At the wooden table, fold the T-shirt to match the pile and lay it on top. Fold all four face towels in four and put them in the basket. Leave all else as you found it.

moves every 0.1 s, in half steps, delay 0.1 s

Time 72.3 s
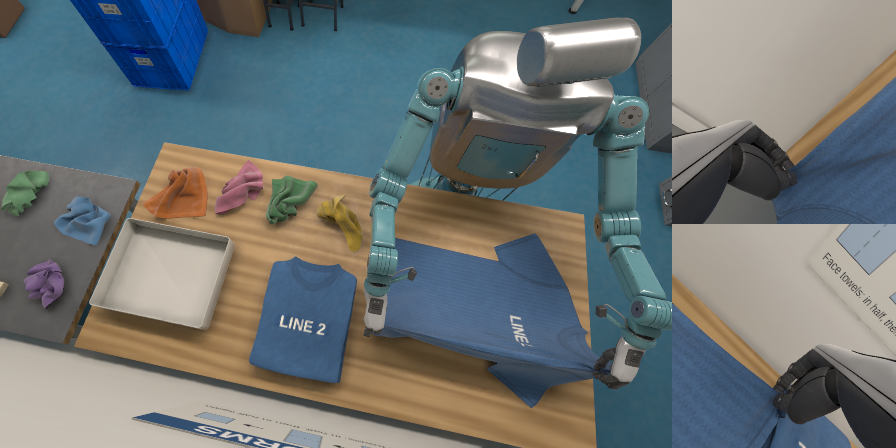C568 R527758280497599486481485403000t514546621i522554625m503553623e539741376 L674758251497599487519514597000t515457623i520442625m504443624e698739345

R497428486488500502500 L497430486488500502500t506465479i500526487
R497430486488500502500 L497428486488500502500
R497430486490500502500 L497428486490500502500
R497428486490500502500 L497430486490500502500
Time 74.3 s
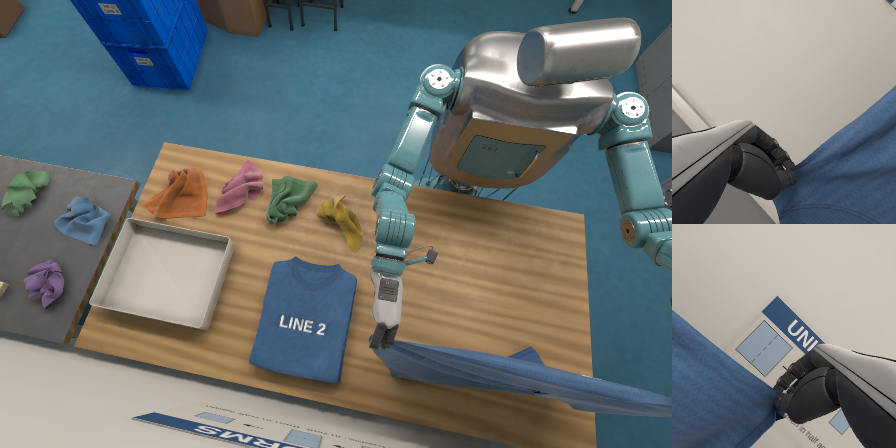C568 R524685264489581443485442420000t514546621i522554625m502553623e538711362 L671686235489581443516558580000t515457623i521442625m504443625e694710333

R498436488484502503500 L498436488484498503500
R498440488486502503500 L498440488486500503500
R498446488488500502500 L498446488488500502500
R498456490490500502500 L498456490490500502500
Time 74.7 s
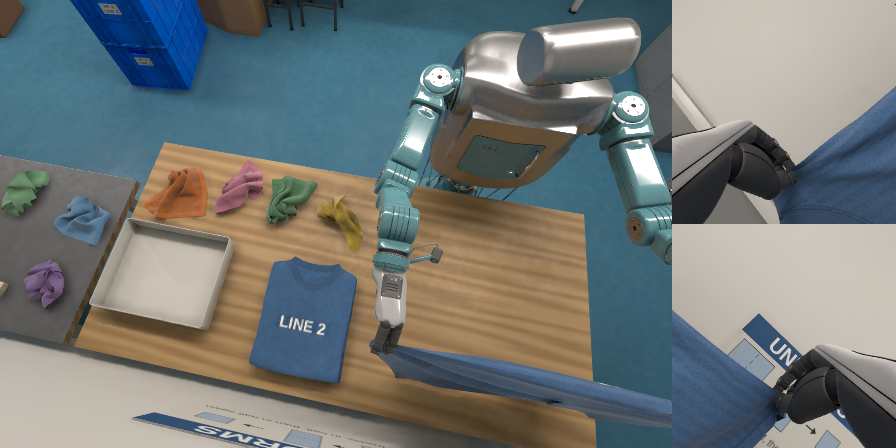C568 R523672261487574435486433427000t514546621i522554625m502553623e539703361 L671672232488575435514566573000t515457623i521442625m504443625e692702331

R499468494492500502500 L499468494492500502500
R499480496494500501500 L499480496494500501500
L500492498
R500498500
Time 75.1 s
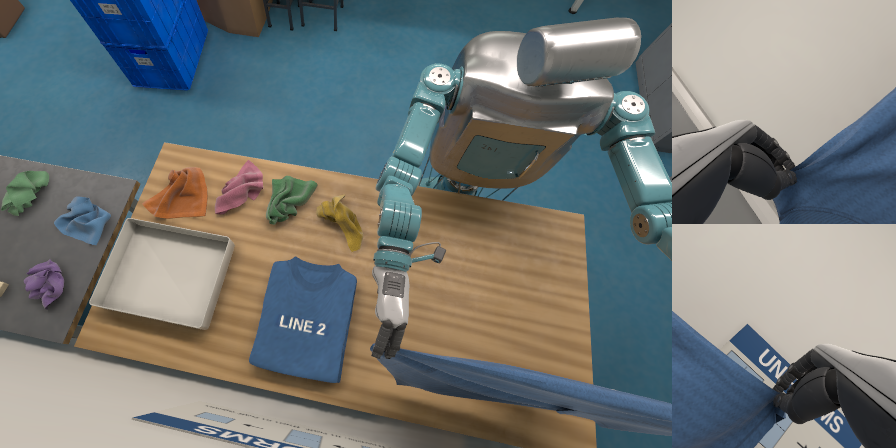C568 R523664260486571430487429431000t514546621i522554625m502553623e539699360 L670665230487571431514571570000t515457623i521442625m504443625e691698331

hold
hold
hold
hold
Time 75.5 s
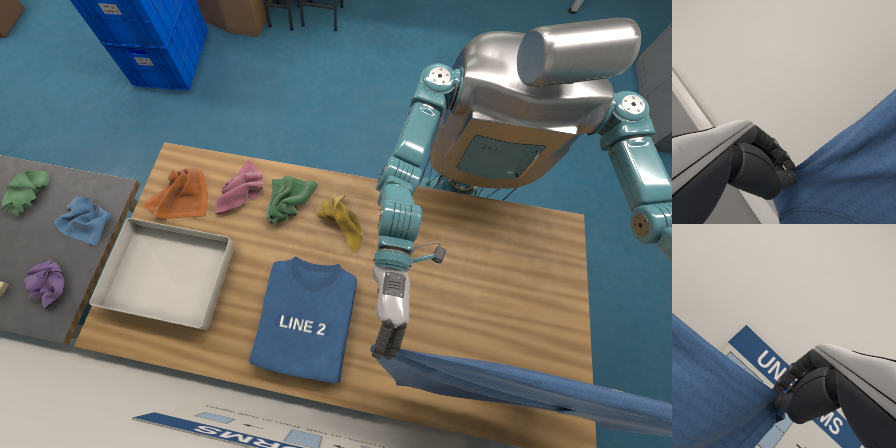C568 R523664260486570430487429431000t514546621i522554625m502553623e540699360 L670664230487571430514571569000t515457623i521442625m504443625e691697331

hold
hold
hold
hold
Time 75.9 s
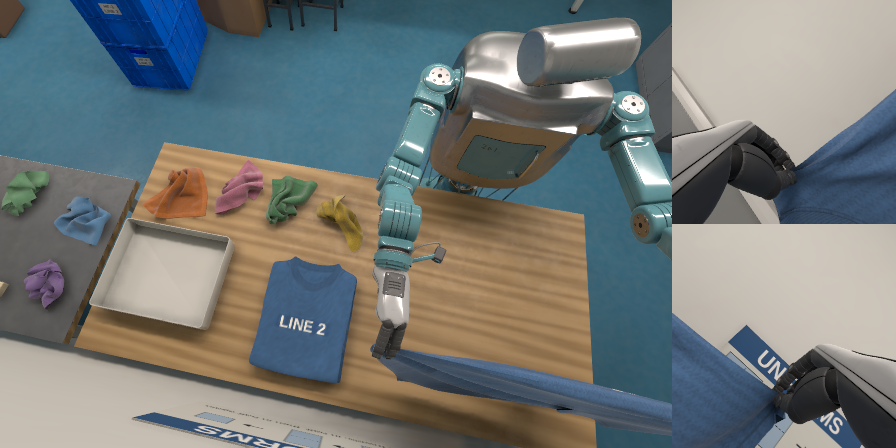C568 R523664260486570430487429431000t514546621i522554625m502553623e539699360 L670664230487571430514571569000t515457623i521442625m504443625e691697331

hold
hold
hold
hold
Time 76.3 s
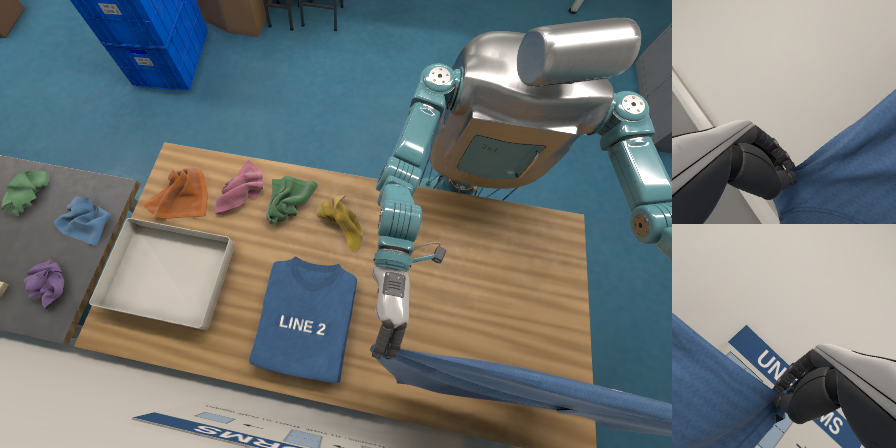C568 R523664260486570430487429431000t514546621i522554625m502553623e539699360 L670665230487571430514571569000t515457623i521442625m504443625e691697331

hold
hold
hold
hold
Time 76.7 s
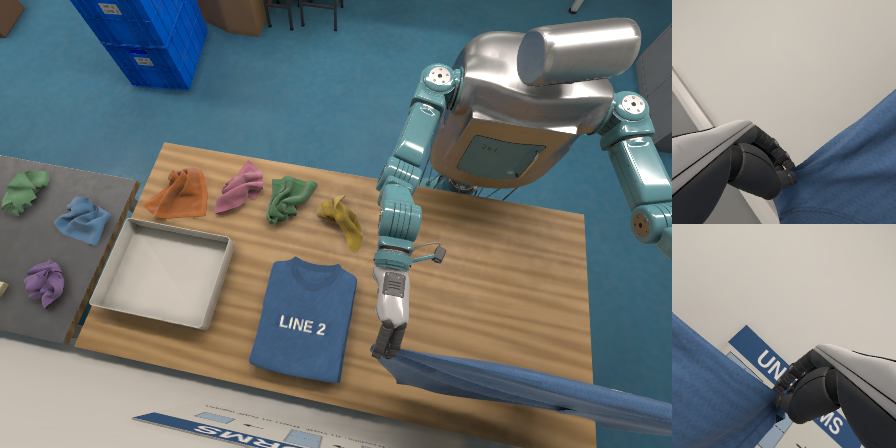C568 R523664260486570430487429431000t514546621i522554625m502553623e539699360 L670664230487571430514571569000t515457623i521442625m504443625e691697331

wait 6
R500500500
R500502500 L500500500
Re499496504 L500502500e503496504
Re500492508 Le504494507
Re502490510 Le504492509
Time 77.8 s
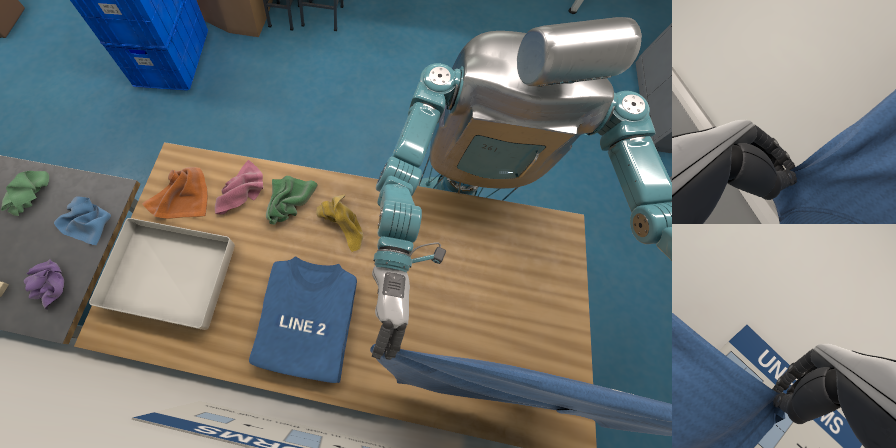C568 R523665259486570430487429431000t514546621i522554625m502553623e539698360 L670665230487571430514571569000t515457623i521442625m504443625e691697331

R500504500e502492510 Le502492510
Re502490510 Le502490510
Re502488512 Le502488512
Re503484514 Le505484513
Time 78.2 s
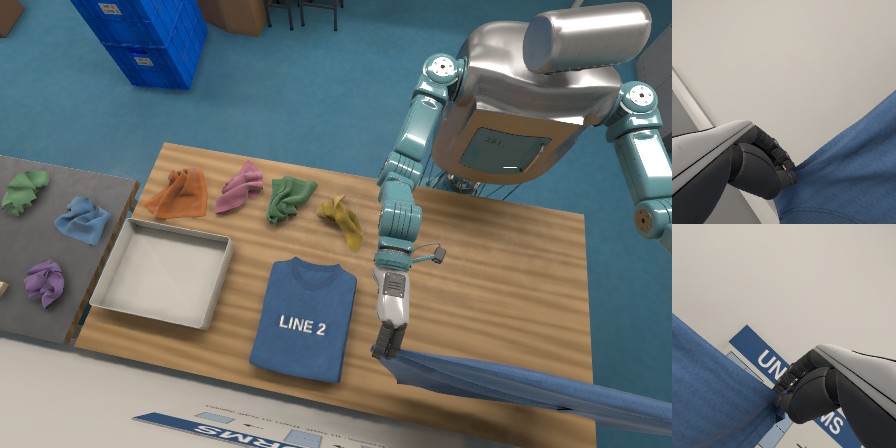C568 R523664259486570430487429431000t514546621i522554625m502553623e540696363 L670665230487570430513571569000t515457623i521442625m504443625e692695333

Re503482514 Le505482513
Re503484514 Le503484514
Re503484514 Le503484514
R500500500e503482514 Le503482514
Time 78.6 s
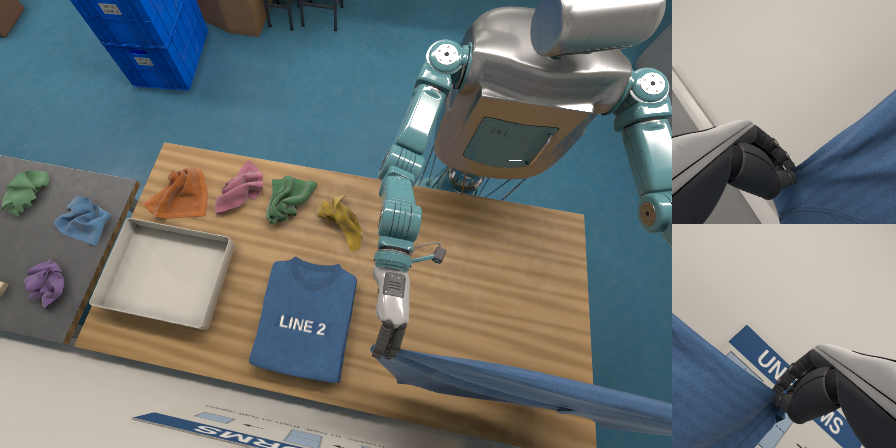C568 R523664259486570430487429431000t514546621i522554625m502553623e540693365 L670665230487571430513571569000t515457623i521442625m504443625e692692336

Re503482514 Le502482512
R500498502e502482512 Le502482512
Re502484510 L500498500e502484510
Re502486508 Le502486508
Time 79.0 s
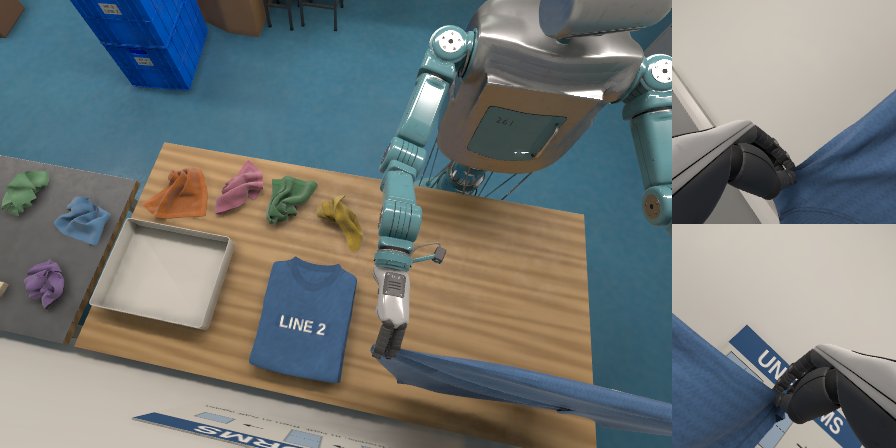C568 R523664260486570430487429431000t514546621i522554625m502553623e541689368 L670665230487571430514571569000t515457623i521442625m504443625e693688339

R500500500e501490506 Le501490506
R500496500e501490504
L500498502
hold
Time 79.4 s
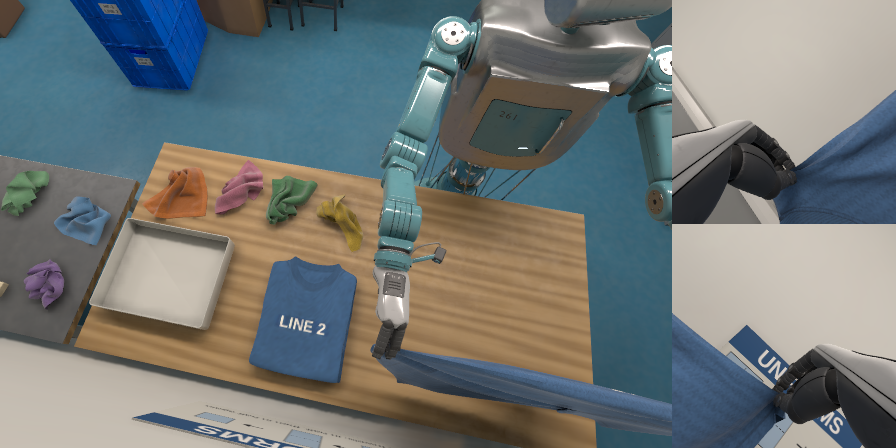C568 R523664259486570430487429431000t514546621i522554625m502553623e541687370 L670665230487571430514571569000t515457623i521442625m504443625e693685340

hold
hold
hold
hold
hold
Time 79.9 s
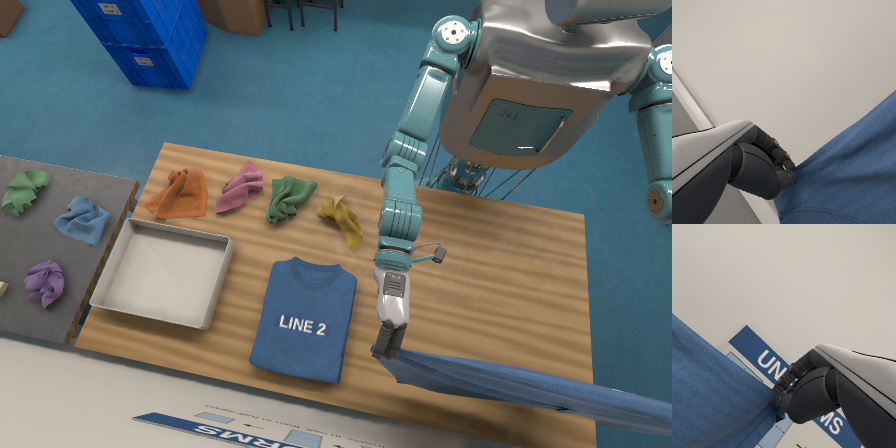C568 R523664259486570430487429431000t514546621i522554625m502553623e541686370 L670664230487571430514571569000t515457623i521442625m504443625e693685340

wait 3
R500506512 L502506510
R503514524502500500500 L504512522502500500500
R505524536 L509522537
R507528544504500497500 L511526547502500500500
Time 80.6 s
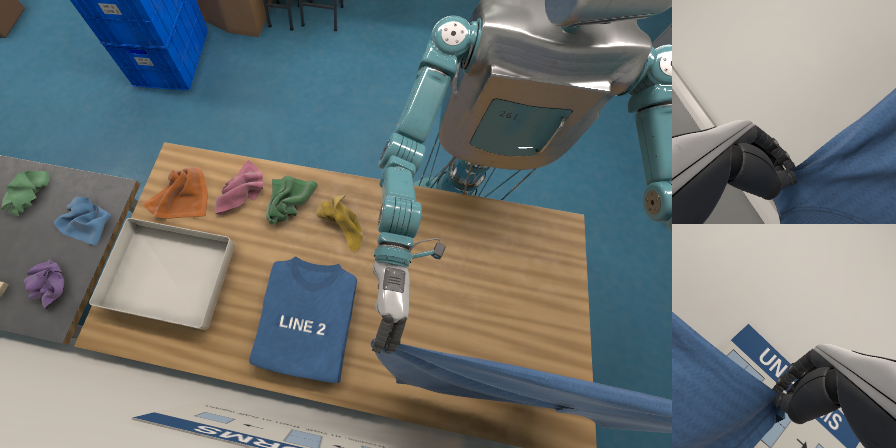C568 R523666263486571431487429431000t514546621i522554625m502553623e541689371 L671666233487571431514570570000t515457623i521442625m504443625e694688341

R508532549 L512532549504500499500
R508532549504500499500 L510532549504500501500
R507536547506498499500 L509534547506502501500
R509536545508498498500 L511534547506502499500
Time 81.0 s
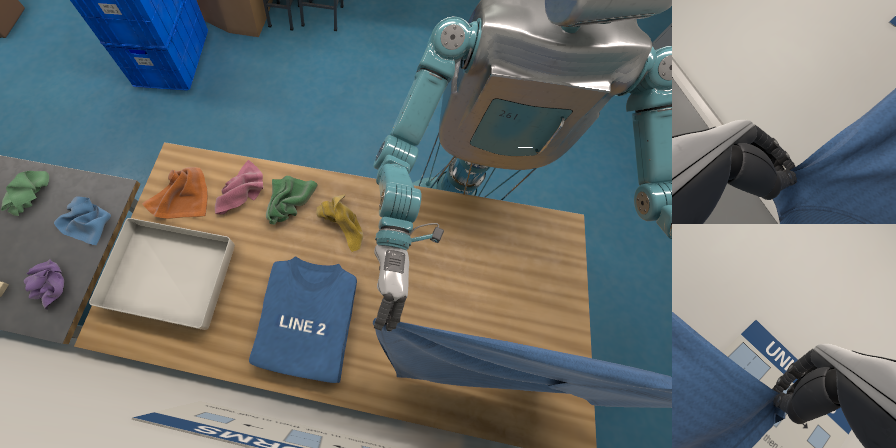C568 R525673273487572432486431429000t514546621i522554625m502553623e539700377 L673673244487573432514569571000t515457623i521442625m504443625e699699346

R509536545508500498500 L511534545508500498500
R509536543508500498500 L509536545510500498500
R509538543510500498500 L509538543510500498500
R509538543510500498500 L509540543510500498500
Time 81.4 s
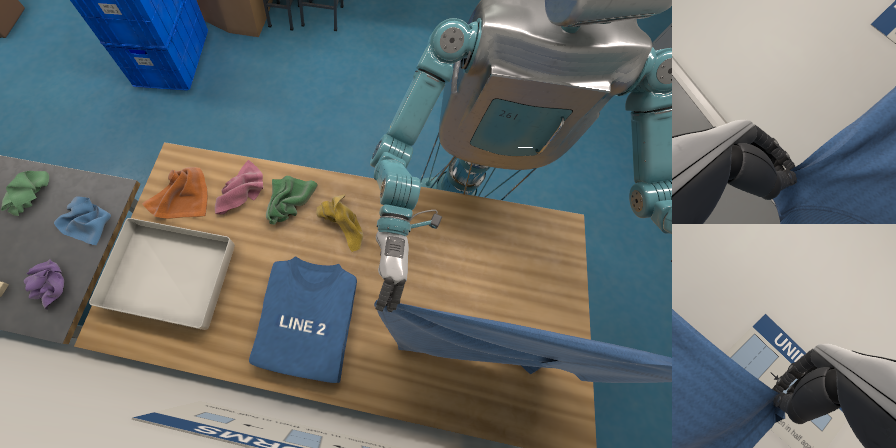C568 R527681283488576436486435425000t514546621i522554625m502553623e538709383 L675681254488576437515564575000t515457623i521442625m504443625e703707352

R509538543510500498500 L508540541510500498500
R508540541510500498500 L508538541510500498500
R508542541510500498500 L508540541510500498500
R508542541510500498500 L508542541510500498500
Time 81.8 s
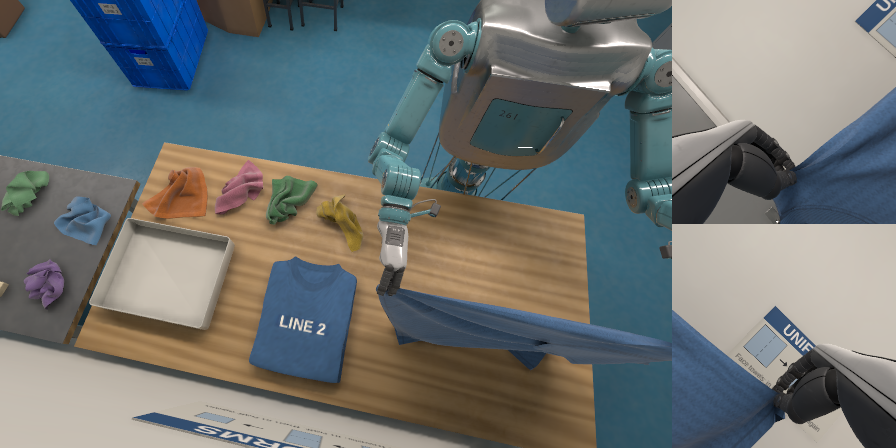C568 R529690292489580442485441421000t514546621i522554625m502553623e537715390 L677689263489581442515559579000t515457623i521442625m504443625e706714358

R508540541510500498500 L508542541510500498500
R506540542509500496500 L508540541510500498500
R506540542510500498500 L508540541510500498500
R508542541510500498500 L508540539508500498500
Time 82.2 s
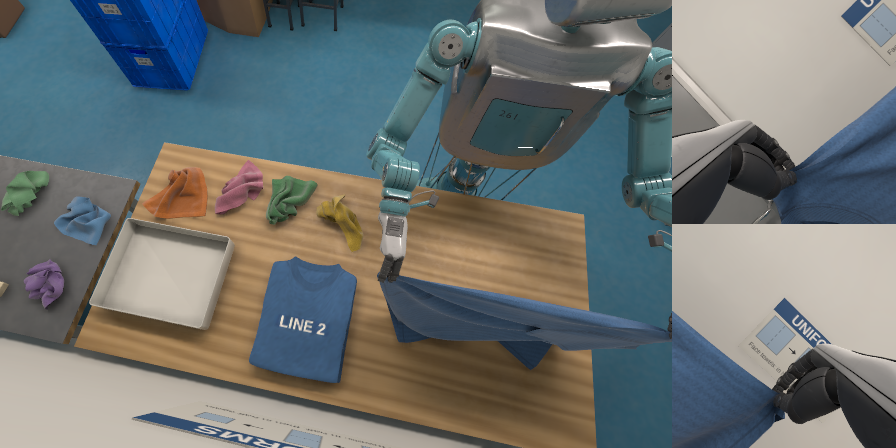C568 R530699301490584447484446417000t514546621i522554625m502553623e536721397 L678698272490584447516554583000t515457623i521442625m504443625e710719364

R508542539510500498500 L508542541508500498500
R508542541510500498500 L508542541510500498500
R508540541508500498500 L508540541510500498500
R508540541506500499500 L508540541508500498500
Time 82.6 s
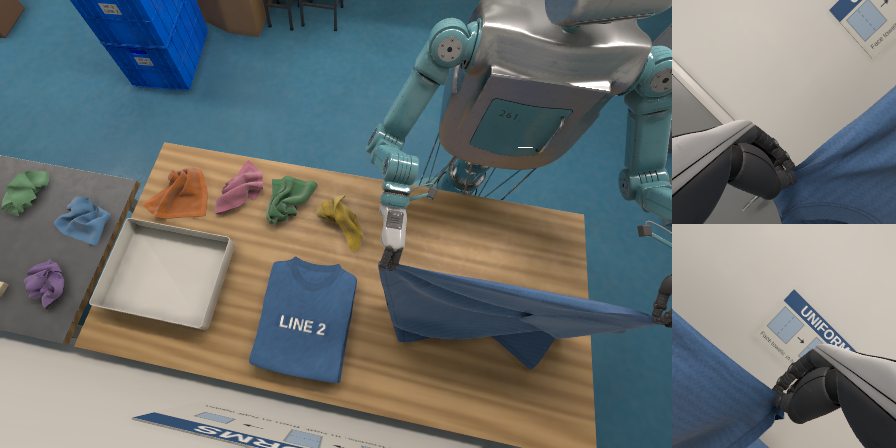C568 R532708310491588453483452414000t514546621i522554625m502553623e537726405 L680707281491588453517548586000t515457623i521442625m504443625e713724372

R508540541506500499500 L508540541506500499500
R509540543506500499500 L510540541506500499500
R509540543506500499500 L511540543506500499500
R508540541506500499500 L509542543506500499500
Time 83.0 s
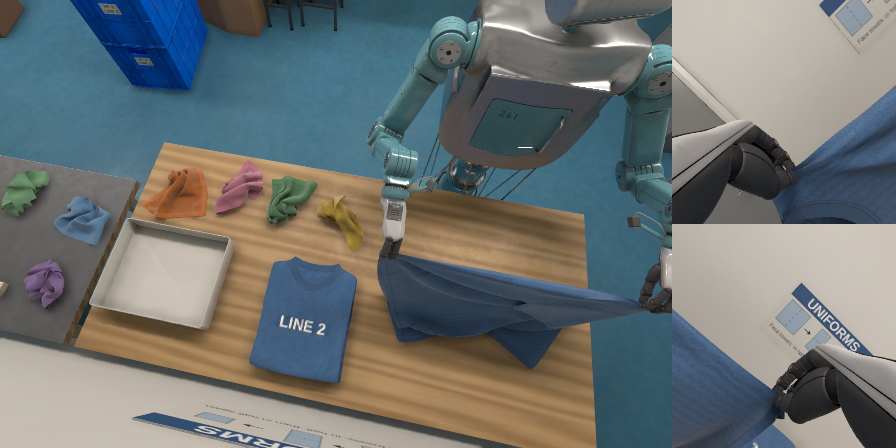C568 R534716319492590456483455412000t514546621i522554625m502553623e537731415 L682716290491590456517544588000t515457623i521442625m504443625e716728381

R508540541508500498500 L508542541506500499500
R508542541508500498500 L508540541506500499500
R508542541506500499500 L508540541506500499500
R508540541506500499500 L508540541506500499500
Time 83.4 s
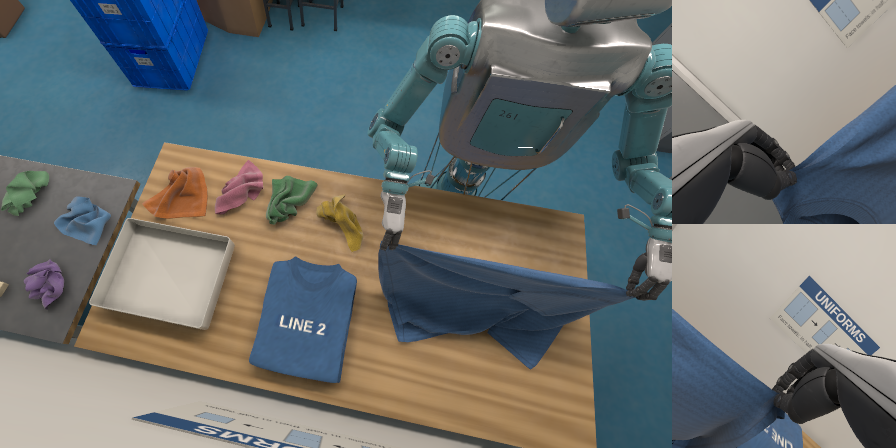C568 R536725328493592461483460410000t514546621i522554625m502553623e539734425 L684725299492591460517541590000t515457623i521442625m504443625e718732392

R508540541506500499500 L508542541508500498500
R508542541506500499500 L508542541508500498500
R508542541506500499500 L508542541506500499500
R508542541506502499500 L508542541506500499500
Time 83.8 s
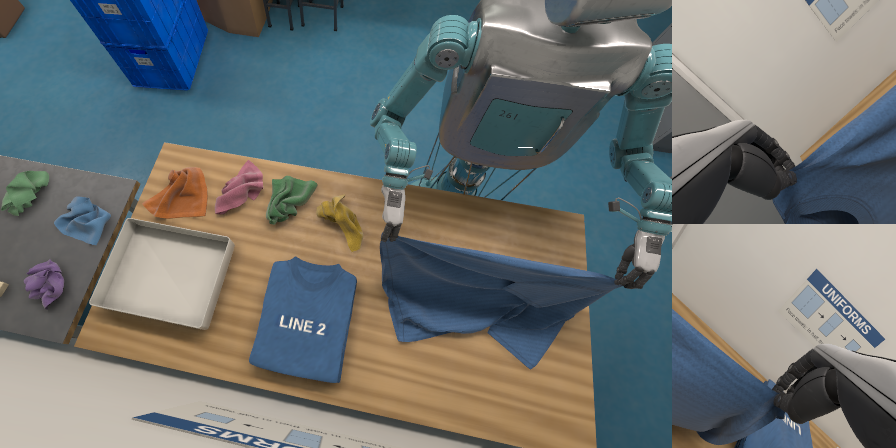C568 R538734337494593464483463409000t514547621i522554625m502553623e541736437 L686734308493593464518536591000t515457623i521443625m504443625e720733403

R506542542506502499500 L508542541506500499500e499504555
R508542541506500499500 L508542541
R508542541 L508542539504500499500
R508544541504500499500e525498552 L508544539506500499500
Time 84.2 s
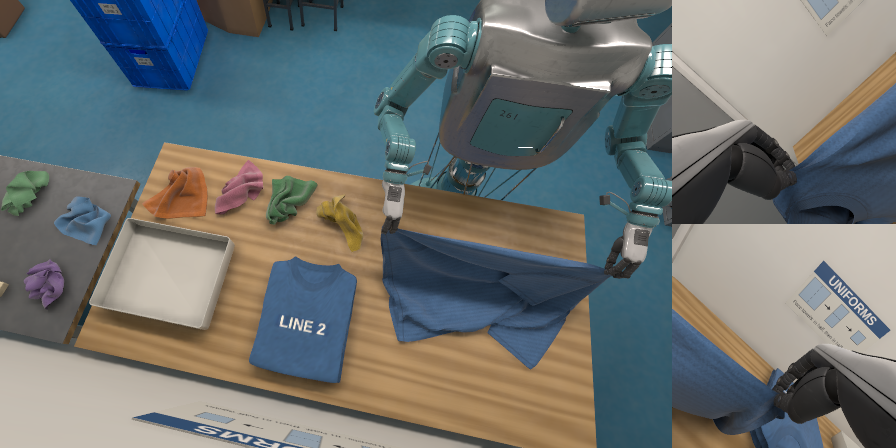C568 R539743346494594468482467407000t514547621i522554625m502553623e545736448 L687743317493594467518533593000t515457623i521443625m504443625e720734415

R508544539506500499500e524496550 L508544539
R508544539 L508544539504500499500
R508544539504500499500 L508542541504500499500
R508544539504500499500 L508544541504500499500
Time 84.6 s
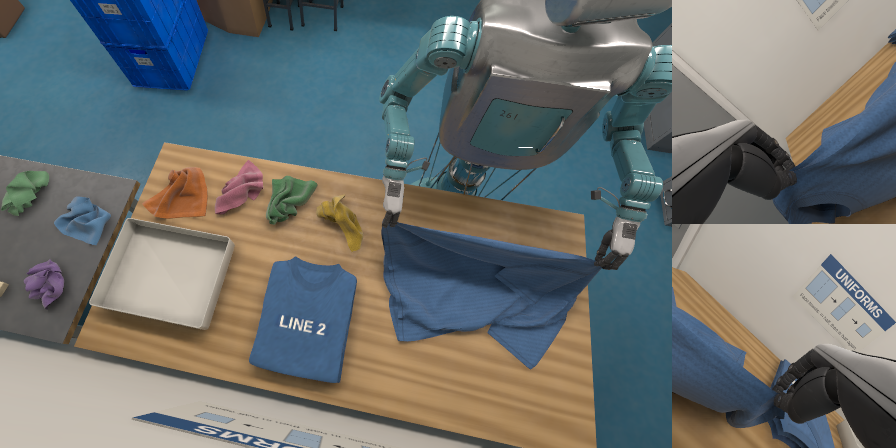C568 R541752355495595470482470406000t514547621i522554625m502553623e549735459 L689752325494595470518530594000t515457623i521443625m504443625e720733426

R508542539504500499500 L508544539504500499500
R508544539504500499500 L508544539506500499500
R508544541506500499500 L508542539
R508544541 L508542541504500499500
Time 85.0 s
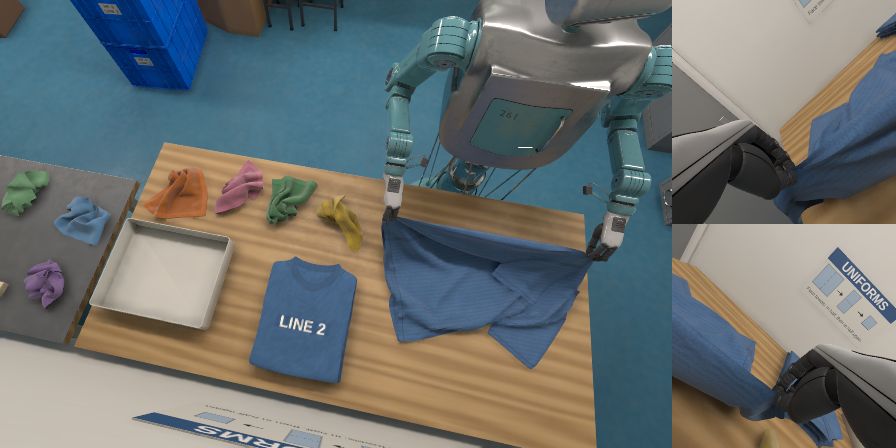C568 R543762363495596473482473406000t514547621i522554625m502553623e553732469 L691762334494596474518527595000t515457623i521443625m504444625e720730437

R508542541504500499500 L508542541504500499500
R508542541504500499500 L510542541504500499500
R508542541506500499500 L510542541506500499500
R508540541506500499500 L508542541506500499500
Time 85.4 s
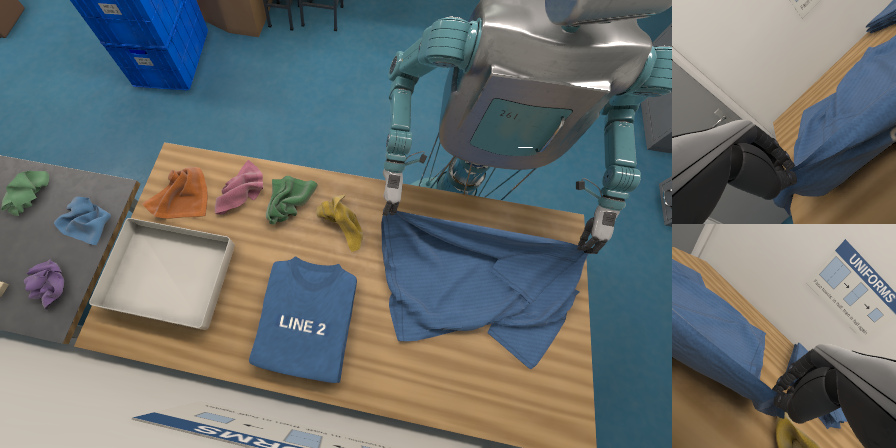C568 R544771372496597476482476405000t514547621i522554625m502553623e557728478 L692771343495597476518524595000t515457623i521443625m504444625e720726446

R508540541506500499500 L508542541506500499500
R508542541 L509542543506500499500
R509542543504500499500 L509540543
R509540543506500501500 L509540543504500499500
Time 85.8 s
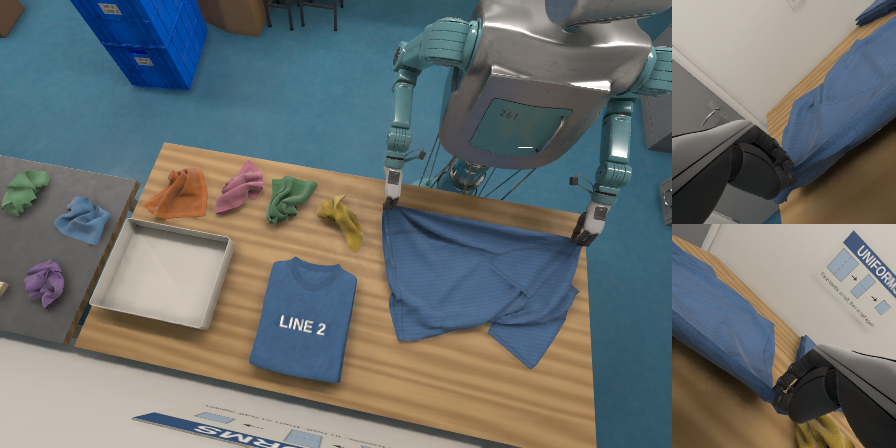C568 R546780381497598479481479404000t514547621i522554625m502553623e559724484 L694780352496598480519520596000t515457623i521443625m504444625e719723452

R509540543506500501500 L509540543506500499500
R508538541506500499500 L508540541506500499500
R508536539 L508536539506500499500
R507530533504500499500i497474486 L507530535
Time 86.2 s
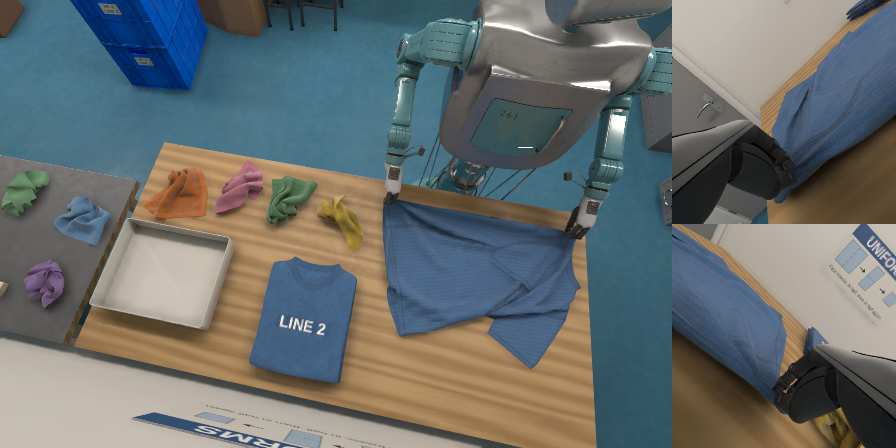C568 R548788390497599483482483403000t514547621i522554625m502553623e562721489 L696788361496599483519517597000t515457623i521443625m504444625e719719457

R505524527504500499500 L505522526504500499500
R503516518 L503516518
R502508510502500500500m502489495 L502508508
hold
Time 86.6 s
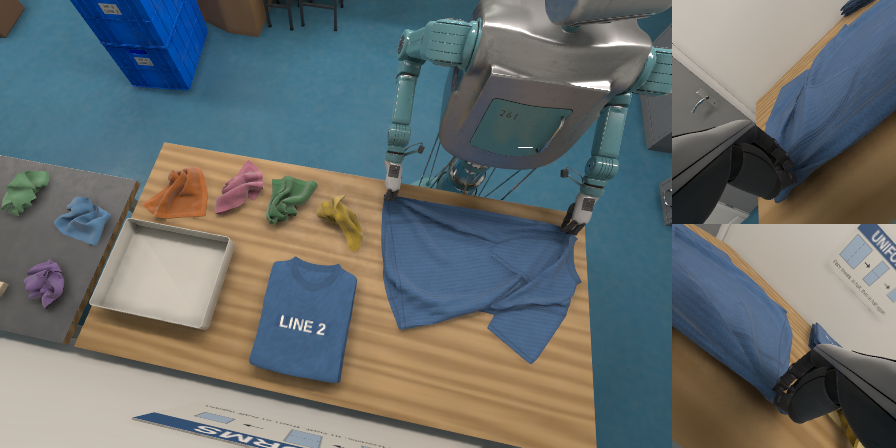C568 R549792395497599485481485403000t514547621i522554625m502553623e563718491 L697792366497599486519515597000t515457623i521443625m504444625e719717459

L500500500
Rt507531481
Rm503490495
hold
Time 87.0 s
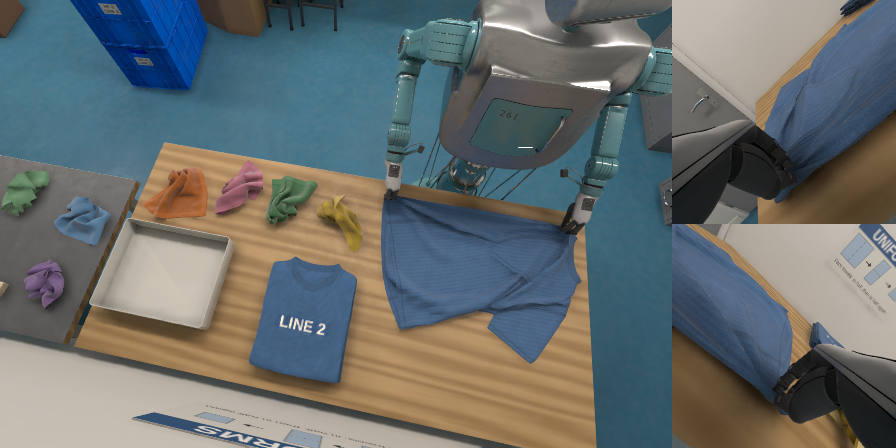C568 R549793395498599486481485403000t514547621i522554625m502552623e563718491 L697793366497599486519515597000t515457623i521443625m504444625e719717459

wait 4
Rt505524487i498479490m501492496
Rt502506497i499491496m501498499
Rt501488503i500505500m501507501
Rt501485503i500507500m501509501
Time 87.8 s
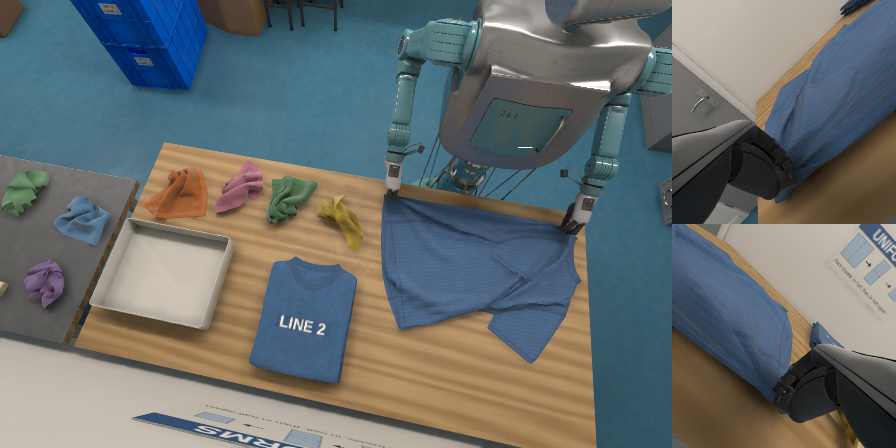C568 R549792395497599486481485403000t514546621i522555625m504553624e563718491 L697793366497599486519515597000t515457623i521443625m504444625e719717459

Rt502484503i499507500m500508501
Rt501491502i499504501m500504501
Rt500498500i500501500m500501500
Rt500499500i500502500m500502500
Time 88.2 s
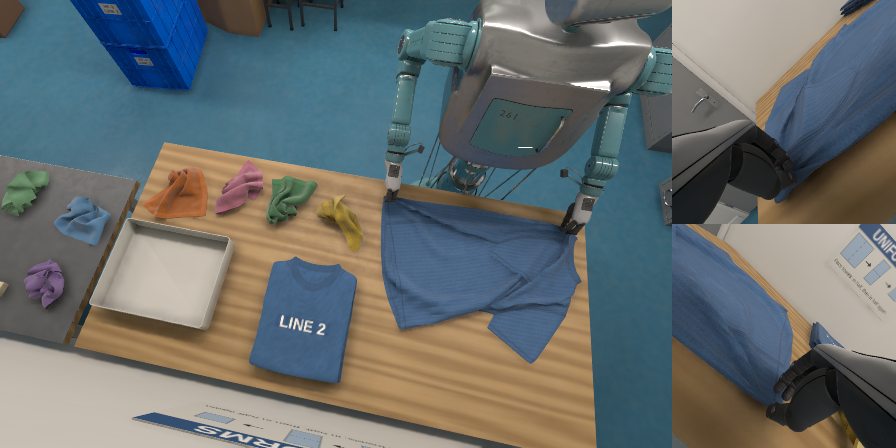C568 R549792395497599486481485403016t515530625i521562626m504562625e563718491 L697793366497599486519515597000t515457623i521443625m504444625e719717459

Rt500498500i500504500m500504500
Ri500504500
Rm500502500
Rt500498500
Rt500496500i500503500m500503500
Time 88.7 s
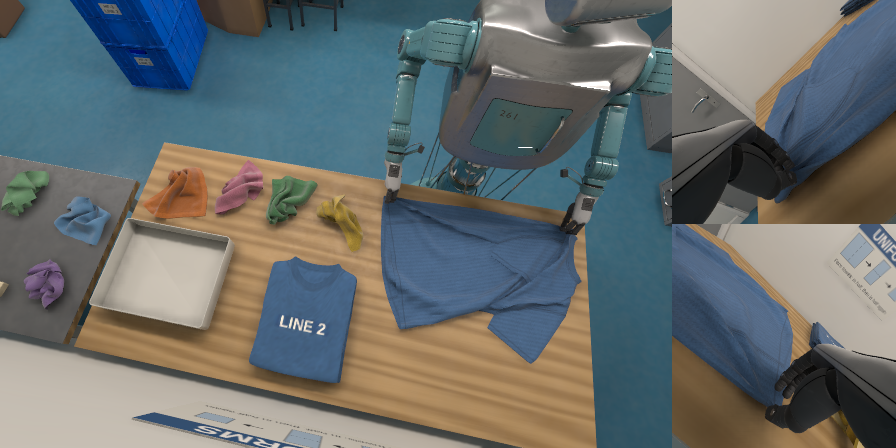C568 R549792395497599486481485403022t515529625i521565625m504566625e563718491 L697793366497599486519515597000t515457623i521443625m504444625e719717459

Ri500503500
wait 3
Rt500499500i500501500m500501500
Rt500498500i500502500m500502500
hold
hold
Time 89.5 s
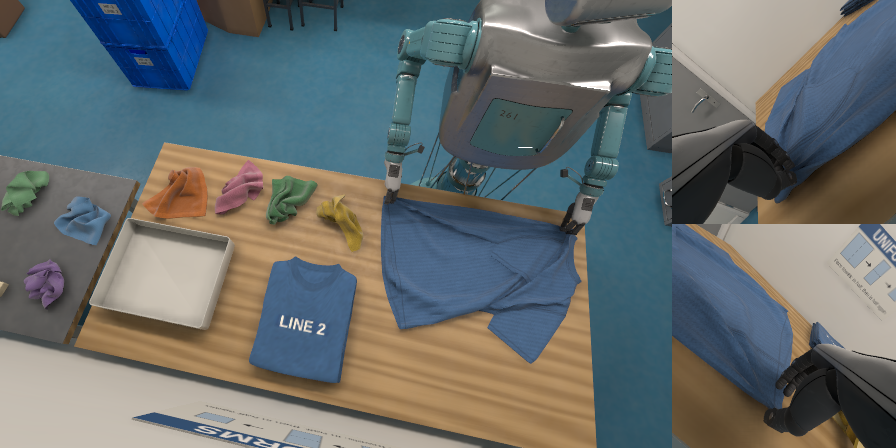C568 R549792395497599486481485403030t515524625i521570625m504570625e563718491 L697793366497599486519515597000t515457623i521443625m504444625e719717459

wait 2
R500488498
R501474496504500499500
R500464492506502499500
R502462487508502498500
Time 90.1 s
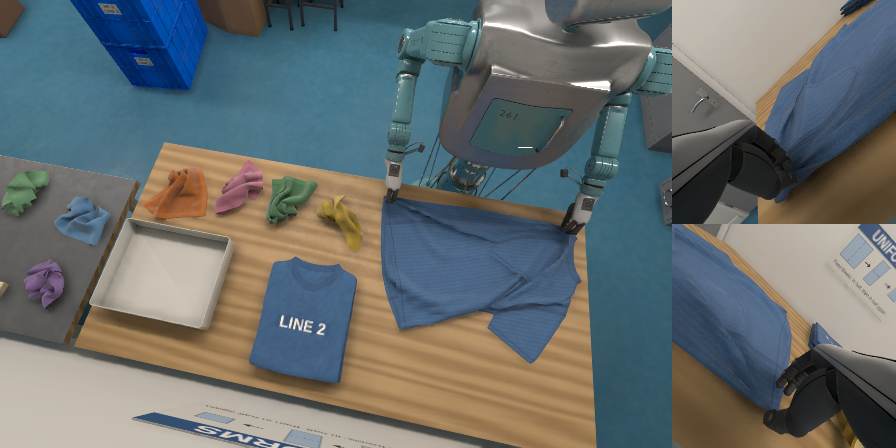C568 R549790395498599487481486403032t515523625i521570625m504570625e562718491 L697793366497599486519515597000t515457623i521443625m504444625e719717459

R502472479508500498500
R503484473506500499500
R505490464506500499500
R508492458508500498500
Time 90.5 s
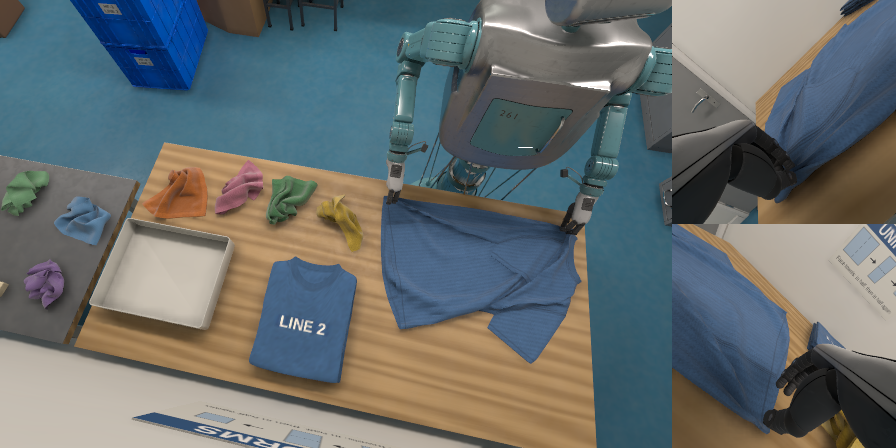C568 R549784391499600492481492402032t515523625i521570625m504570625e562720489 L697793366497599486519515597000t515457623i521443625m504444625e719717459

R508494449508500498500
R509494443506500499500e487540443
R509496443504500499500e474534442
R508498447504500499500e479530445
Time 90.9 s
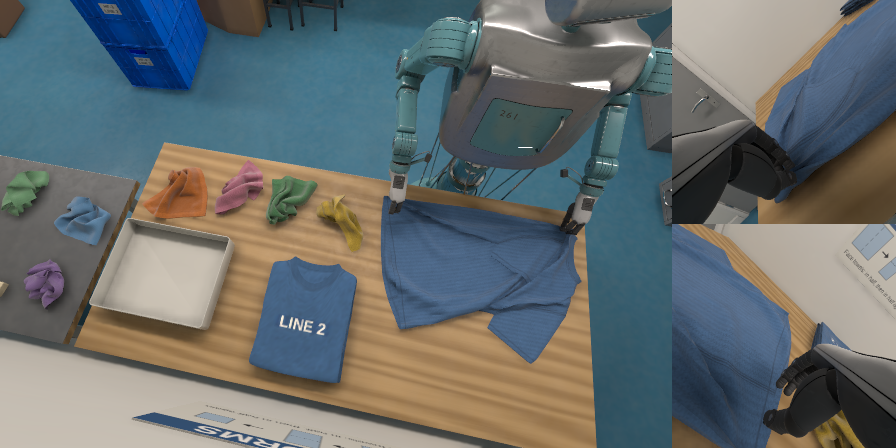C568 R551783381499600497480497402032t515523625i521570625m504570625e561729478 L697793366497599486519515597000t515457623i521443625m504444625e719717459

R506498456504500499500e491522453
R506498468
R503498483
hold
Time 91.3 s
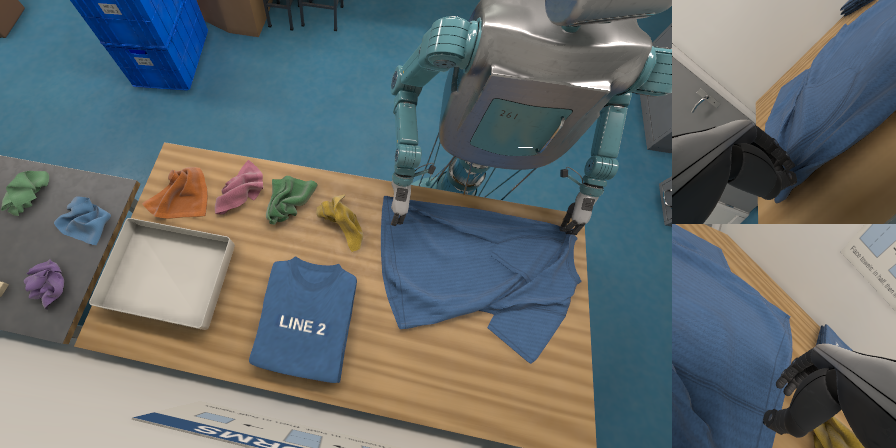C568 R553782372500600499480499402032t515523625i521570625m504570625e558733468 L697792366497599486519515597000t515457623i521443625m504444625e719717459

R500500500
hold
R500502500
R500508500
R500518500502500500500
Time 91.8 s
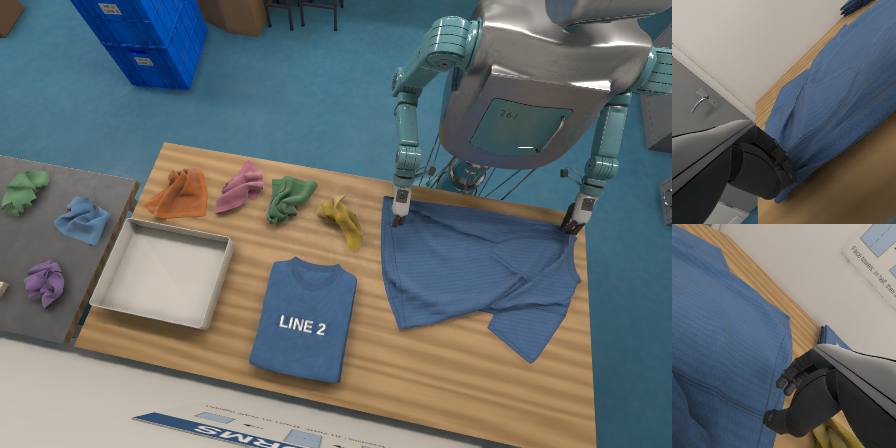C568 R553783371500600499480499402032t515523625i521570625m504570625e558734468 L697793366497599486519515597000t515457623i521443625m504444625e719717459

R498528498
R497534496
R497532496
R498528498
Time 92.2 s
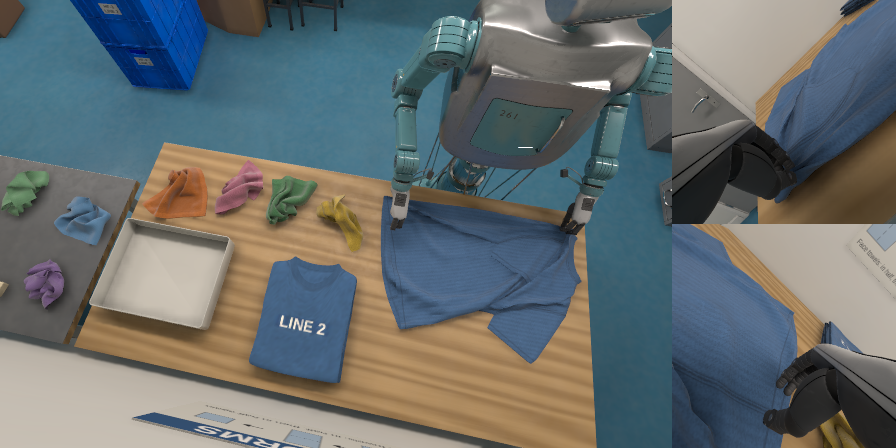C568 R552789371500600500480500402032t515523625i521570625m504570625e558734467 L697793366497599486519515597000t515457623i521443625m504444625e719717459

R498522498
R500516498
R500508500
hold
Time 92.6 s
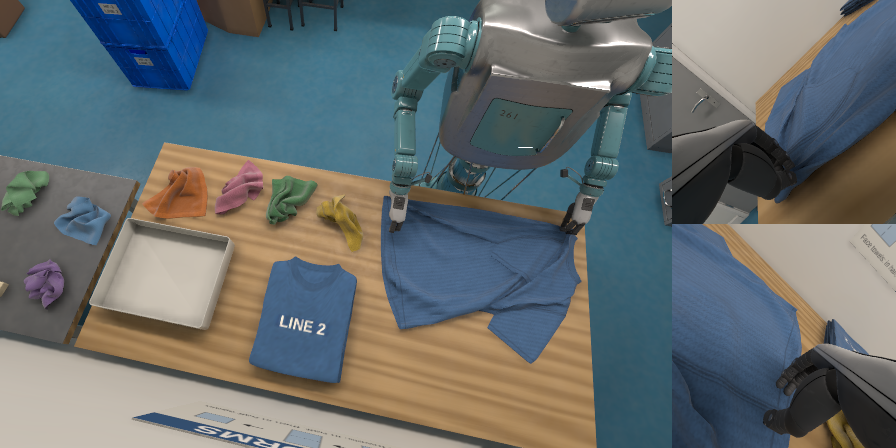C568 R552793370500600500480500402032t515523625i521570625m504570625e559735466 L697793366497599486519515597000t515457623i521443625m504444625e719717459

hold
R500500500
hold
R500502500
R500506500500498500500
R500508500
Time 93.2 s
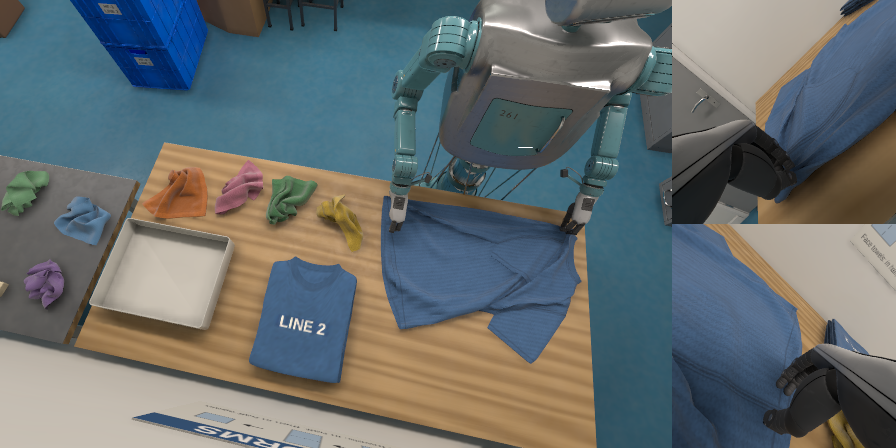C568 R552793371500600500480500402032t515523625i521570625m504570625e559735466 L697793366497599486519515597000t515457623i521443625m504444625e719717459

R500510498
R500512498
R500512500
R500510500
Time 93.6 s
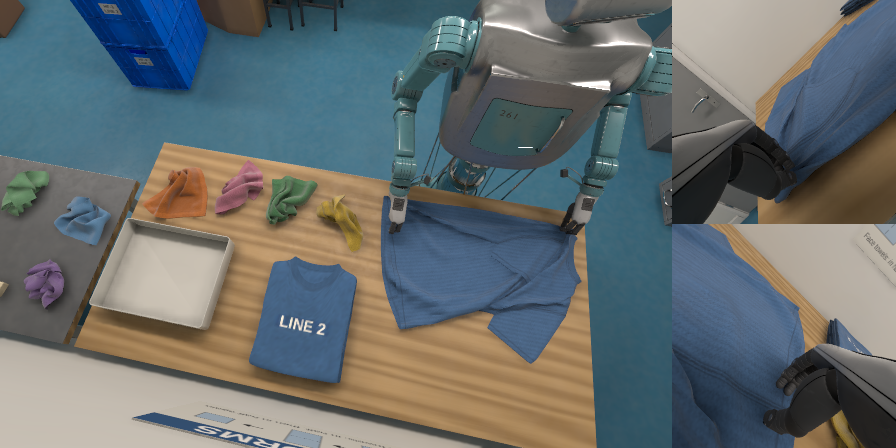C568 R552796370500600500481500402032t515523625i521570625m504570625e559735465 L697793366497599486519515597000t515457623i521443625m504444625e719717459

R500510500
R500510500
R500500500
hold
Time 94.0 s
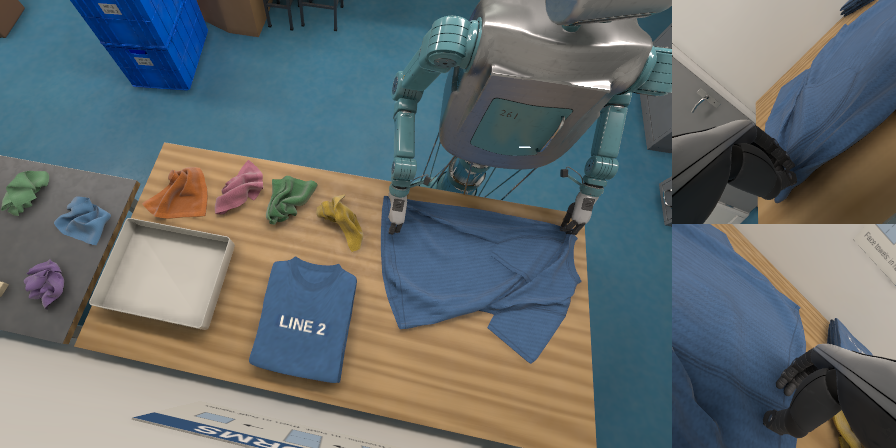C568 R552796370500600500481500402032t515523625i521570625m504570625e559735465 L697793366497599485519515597000t515457623i521443625m504444625e719717459

hold
hold
Rt500501499
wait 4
R500502502
hold
R500504500t500500501
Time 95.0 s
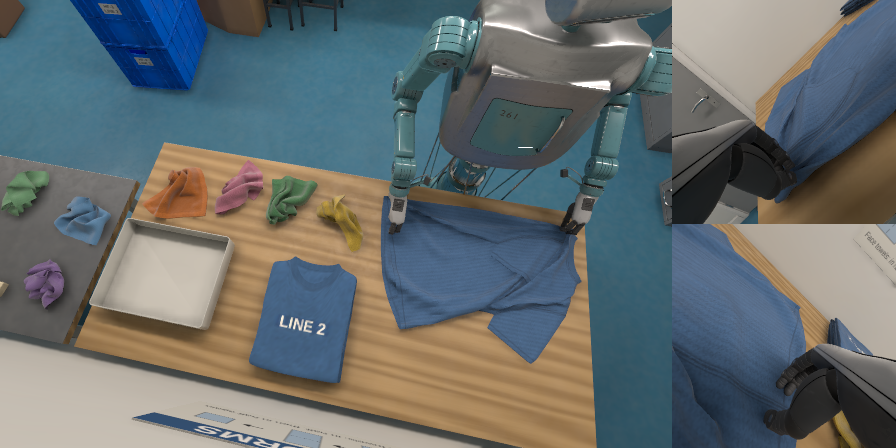C568 R552796370500600500481500402031t515524624i521570625m504570625e559735465 L697793366497599486519515597000t515457623i521443625m504444625e719717459

Rt500502501i500498500m500498500
Rt501507499i500494499m500497499
Rt502520494i500486496m500493498
Rt503528491i499482495m500490497
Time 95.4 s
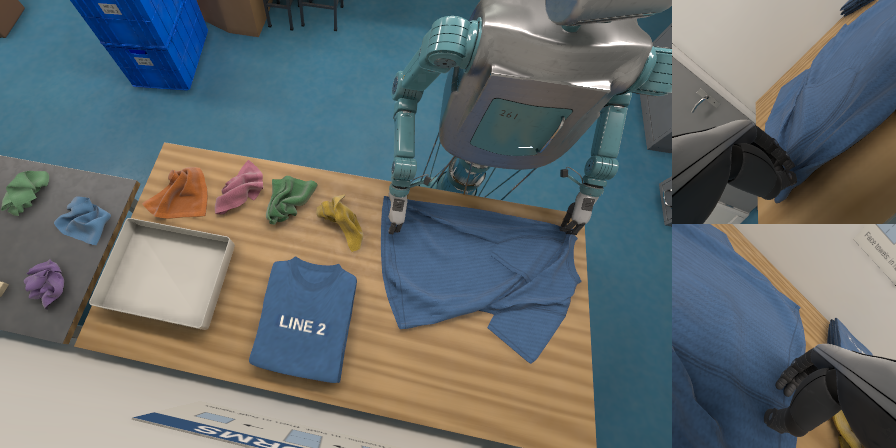C568 R552796370500600500481500402026t515527624i521567625m504568625e559735465 L697793366497599486519515597000t515457623i521443625m504444625e719717459

Rt502525490i499484494m500490497
Rt501514495i499490497m500493498
R500502500t501507498i500493498m500497500
R500504500t500502500i500496500m500499501
R500504500t500499501i500498500
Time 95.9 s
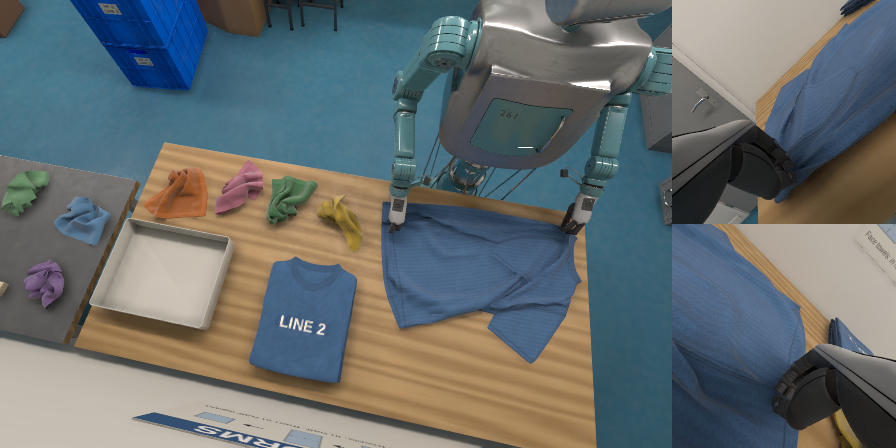C568 R552797370500600500481500402001t516543620i520557623m504560623e559735465 L697793366497599486519515597000t515457623i521443625m504444625e719717459

Rt499497502i500499501m500500501
Rt499496502i500500501
Rt499495502i501502501m500502501
Rt499492503i501505502m500502502
Rt499492503i501506502m500503502
Rt499496502i500502502m500500502
Rt501505499i500498500m500499500
